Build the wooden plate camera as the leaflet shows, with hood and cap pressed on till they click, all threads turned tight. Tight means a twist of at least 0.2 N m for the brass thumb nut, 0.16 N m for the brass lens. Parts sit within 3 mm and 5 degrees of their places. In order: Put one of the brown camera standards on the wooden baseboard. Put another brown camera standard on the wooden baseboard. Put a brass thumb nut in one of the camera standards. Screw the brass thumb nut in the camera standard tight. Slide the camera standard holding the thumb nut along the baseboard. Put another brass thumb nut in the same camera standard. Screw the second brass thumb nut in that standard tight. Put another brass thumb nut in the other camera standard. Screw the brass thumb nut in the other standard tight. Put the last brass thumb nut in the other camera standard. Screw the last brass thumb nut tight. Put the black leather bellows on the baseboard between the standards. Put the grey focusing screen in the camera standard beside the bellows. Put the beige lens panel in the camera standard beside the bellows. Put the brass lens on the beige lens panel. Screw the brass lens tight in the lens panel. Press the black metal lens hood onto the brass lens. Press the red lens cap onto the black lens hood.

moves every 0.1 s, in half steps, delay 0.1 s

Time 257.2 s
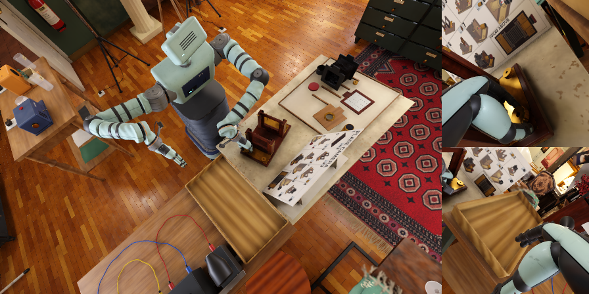C563 R406695328500600500577500436081t513490603i518589604m503590605e317661363 L482749354500600500408500540015t514479604i513442605m506462558e505686421

Lt498490498
hold
Lt498490498
Lt498490498i503511497
Lt497490498
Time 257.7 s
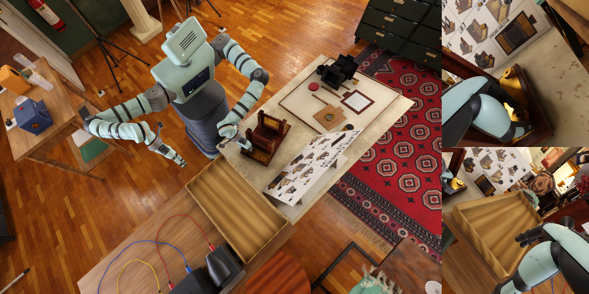C563 R406695328500600500577500436081t513490603i518589604m503590605e317661363 L482749354500600500408500540010t513477604i513445606m506462558e505686421

Li503511497
Li502511497
Lt499489497i502511497
Lt499489497
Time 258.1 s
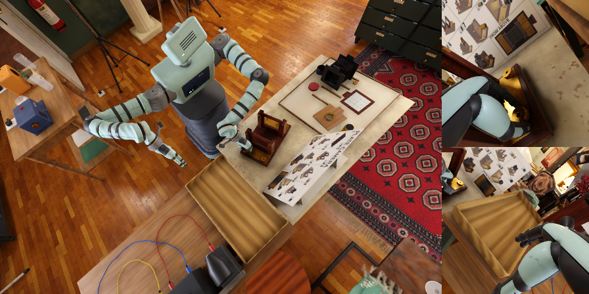C563 R406695328500600500577500436081t513490603i518589604m503590605e317661363 L482749354500600500408500540010t510477605i516445606m506462558e505686421

Lt498501500i501499500
Lt498504500i501496500
Lt499504500
Lt501503500i499497500
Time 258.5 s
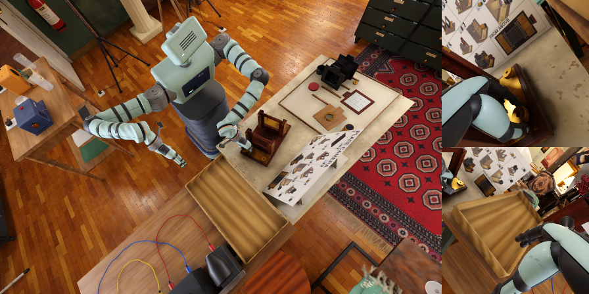C563 R406695328500600500577500436081t513490603i518589604m503590605e317661363 L482749354500600500408500540012t508478604i517443606m506462558e505686421

Lt504502500i496498500
Lt506501500i495499500
Li496500500
Lt503497499i498504499
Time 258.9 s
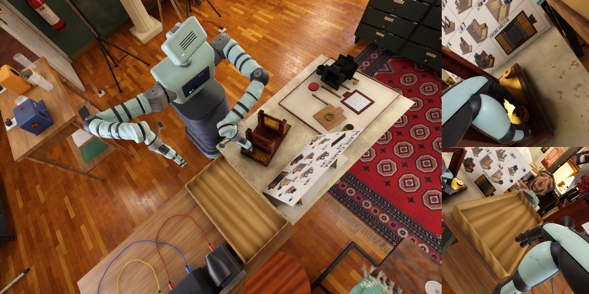C563 R406695328500600500577500436081t513490603i518589604m503590605e317661363 L482749354500600500408500540017t511481604i514441606m506462558e505686421

Lt501491498i500509498
Lt501488498i502512498
Lt498489498i502512498
hold
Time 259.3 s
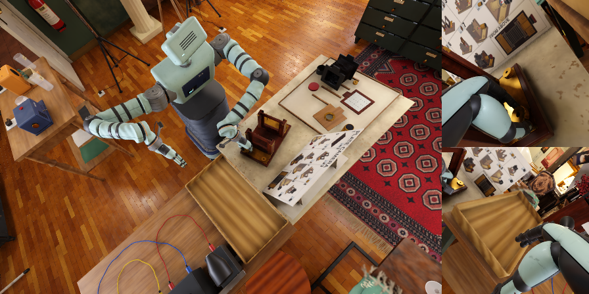C563 R406695328500600500577500436081t513490603i518589604m503590605e317661363 L482749354500600500408500540011t514477604i513444605m506462558e505686421

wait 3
Lt498490498
hold
Li502511497
hold
Lt499500500i501500500
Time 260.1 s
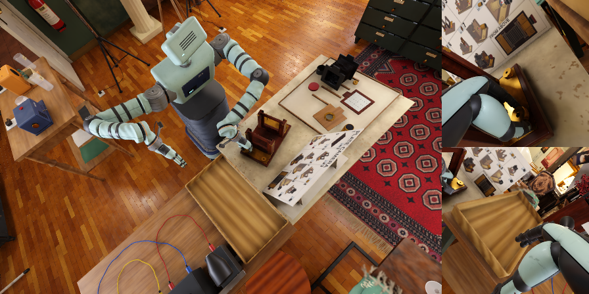C563 R406695328500600500577500436081t513490603i518589604m503590605e317661363 L482749354500600500408500540011t512477604i514444606m506462558e505686421

Lt499503500i500497500
Lt500504499i500496499
hold
Lt502502500i499498500
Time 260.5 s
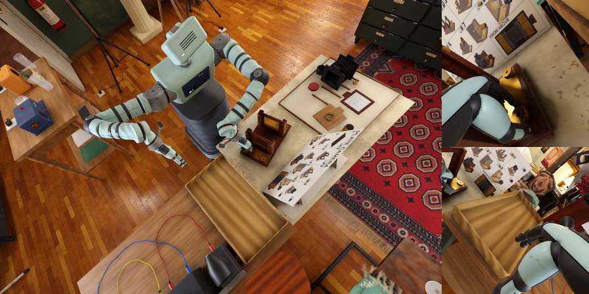C563 R406695328500600500577500436081t513490603i518589604m503590605e317661363 L482749354500600500408500540015t512479604i514442606m506462558e505686421

Li498499500
Lt503501500
Lt502498500i499503500
Lt501493499i500507499
Lt500488498i501512498
Lt500488498i502512498
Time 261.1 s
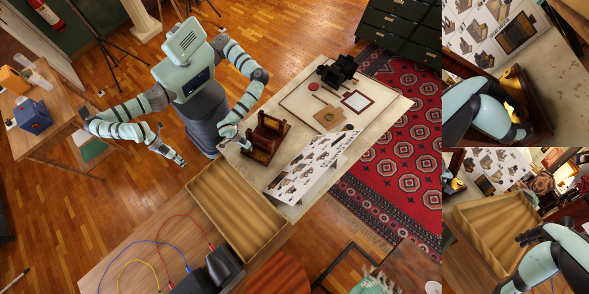C563 R406695328500600500577500436081t513490603i518589604m503590605e317661363 L482749354500600500408500540014t515479604i512442605m506462558e505686421

Lt498490498
hold
Lt497491498
hold
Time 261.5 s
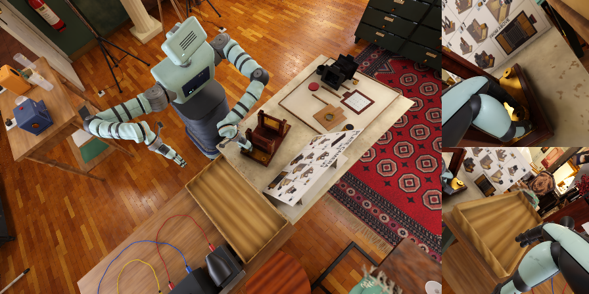C563 R406695328500600500577500436081t513490603i518589604m503590605e317661363 L482749354500600500408500540011t514477604i513444606m506462558e505686421

hold
hold
hold
hold
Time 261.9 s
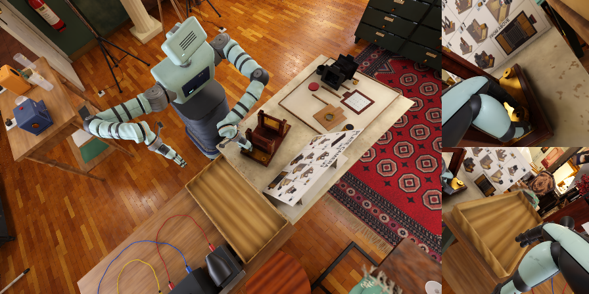C563 R406695328500600500577500436081t513490603i518589604m503590605e317661363 L482749354500600500408500540011t512477604i513444606m506462558e505686421

hold
Lt501494498i501507498
Lt501501499i500500499
Lt501505500i500496500
Lt500504500
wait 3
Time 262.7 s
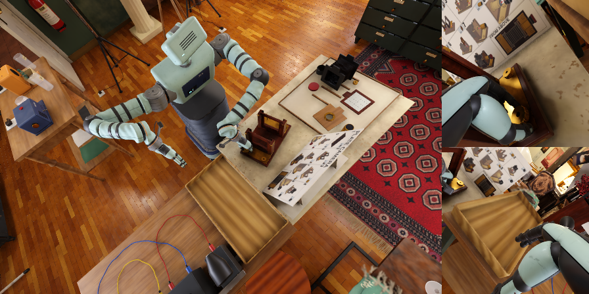C563 R406695328500600500577500436081t513490603i518589604m503590605e317661363 L482749354500600500408500540017t513481604i513441606m506462558e505686421

hold
Lm500501503
Lm499501504
hold
Lt500496501i500506500
Lm500500501
Lt500496500i500507499
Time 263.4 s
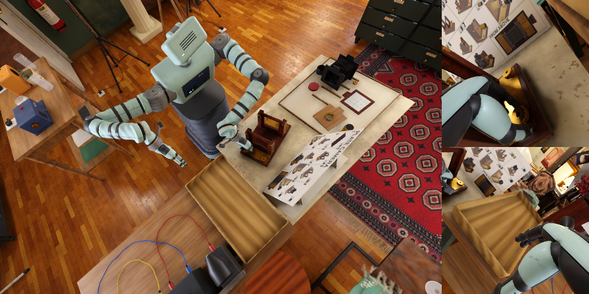C563 R406695328500600500577500436081t513490603i518589604m503590605e317661363 L482749354500600500408500540016t513481604i513441606m505464562e505686421

Lt500495500i500502499
Lt500497499i500505499
Lt500493498i501509498m500500498
Lt500492497i501512497m500500497
Lt500492498
Lm500500497
hold
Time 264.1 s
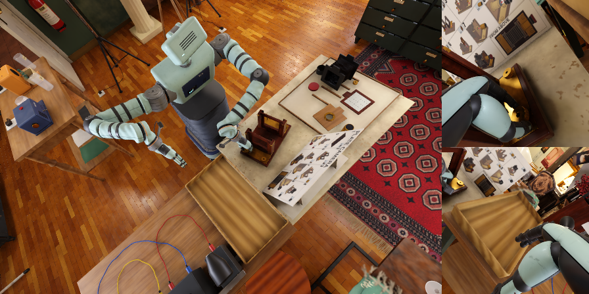C563 R406695328500600500577500436081t513490603i518589604m503590605e317661363 L482749354500600500408500540010t513477604i512445606m505463559e505686421

Lm500500497
hold
hold
Lm500500498
hold
hold
Lm500499498
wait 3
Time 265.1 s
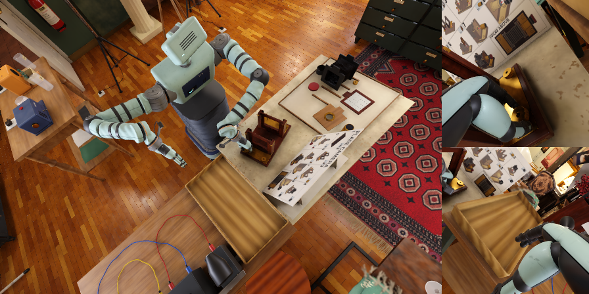C563 R406695328500600500577500436081t513490603i518589604m503590605e317661363 L482749354500600500408500540011t513477604i512445606m505462553e505686421

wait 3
Lt500496499i500504499m500500501
Lt500504500i500496500m500500502
Lt500505500i500495500
Lm500500502
Lm500500502
Lm500500502
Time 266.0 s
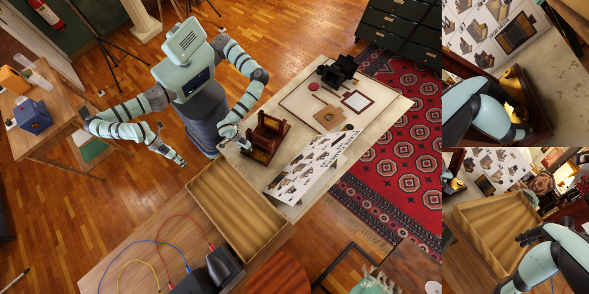C563 R406695328500600500577500436081t513490603i518589604m503590605e317661363 L482749354500600500408500540017t513481604i512441606m505462555e505686421

Lt500499500i500501500m500500502
Lt500495499i500505499
Lt501490499i501511499
Lt501487498i502513498m500500501
Lt498490498i502511498
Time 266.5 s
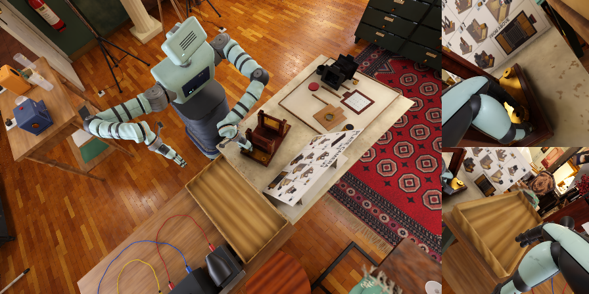C563 R406695328500600500577500436081t513490603i518589604m503590605e317661363 L482749354500600500408500540012t513478604i513443605m505463558e505686421

Li502511497
Lt497490498i503511497
Lt497490498i504511497
Lt496489498i504512497
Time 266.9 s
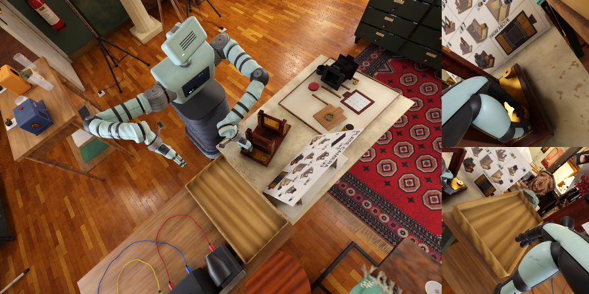C563 R406695328500600500577500436081t513490603i518589604m503590605e317661363 L482749354500600500408500540010t511477604i514445606m505463558e505686421

Lt497488498i503512497
Lt498487498i502513497
Lt499487498i501512497m500500501
Li500512497
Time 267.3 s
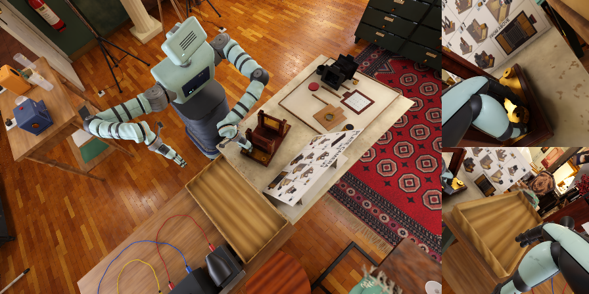C563 R406695328500600500577500436081t513490603i518589604m503590605e317661363 L482749354500600500408500540007t505475604i521447606m505463558e505686421

Lt497498500i503502500
Lt495501500i504499500
Lt496502500i504498500
Lt500505500i500496500
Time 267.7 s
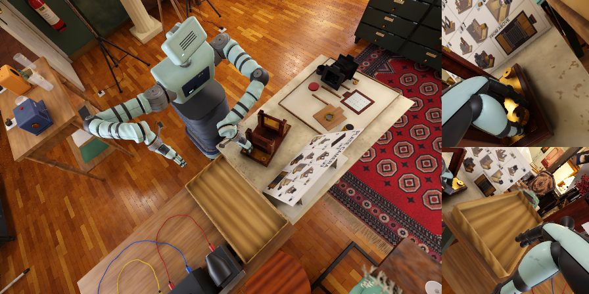C563 R406695328500600500577500436081t513490603i518589604m503590605e317661363 L482749354500600500408500540005t500473604i526449606m505463559e505686421

Lt507507500i494493500
Lt513507500i488493500
Lt513505500i487495500
Lt509500499i492501499
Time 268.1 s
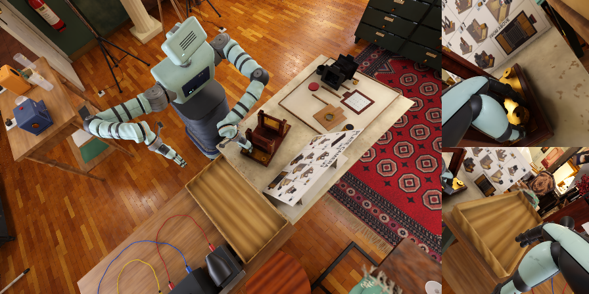C563 R406695328500600500577500436081t513490603i518589604m503590605e317661363 L482749354500600500408500540012t502478604i523444606m505463559e505686421

Lt504493499i497507499
Lt502488498i500512498
Lt499489498i501512498
Lt498490498
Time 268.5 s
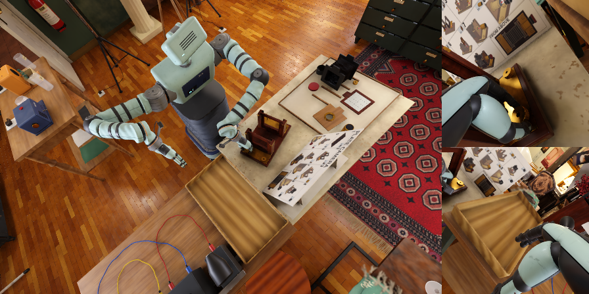C563 R406695328500600500577500436081t513490603i518589604m503590605e317661363 L482749354500600500408500540012t513478604i513444606m505463559e505686421

Li503511497
Lt497489498
Lt497489498i504512497
Lt497488498i504512497
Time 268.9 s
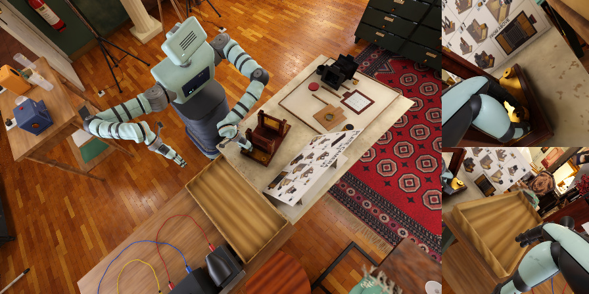C563 R406695328500600500577500436081t513490603i518589604m503590605e317661363 L482749354500600500408500540011t510477604i515445606m505463559e505686421

Lt497487498i504513497
Lt498486498i502513497
Lt499487498
Lt496497500i502503500
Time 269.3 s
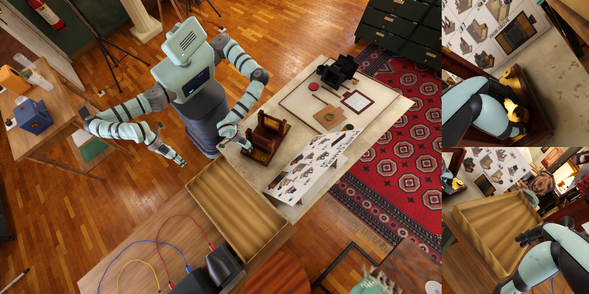C563 R406695328500600500577500436081t513490603i518589604m503590605e317661363 L482749354500600500408500540006t503474605i523448606m505463559e505686421

Lt496500500i504500500
Lt495502500i504499500
Lt498503499i501497499
Lt504506500i496494500
